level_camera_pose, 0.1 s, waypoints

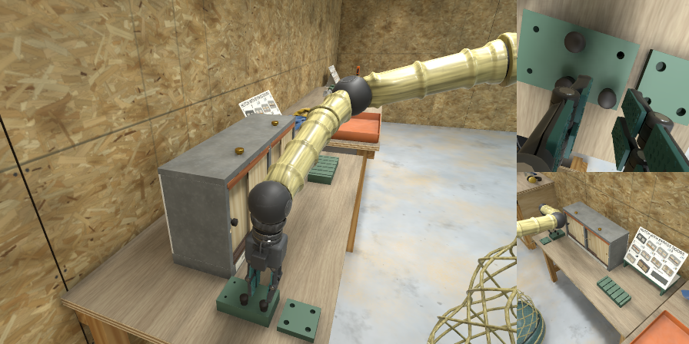R 4 527 508, -6 100 3, 93 7 -37, 32. Base. Camera 632, -1 42 91, 100 1 0
R501632377494600503593507463032 B500500500

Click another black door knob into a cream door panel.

R501632376499600501593502464032
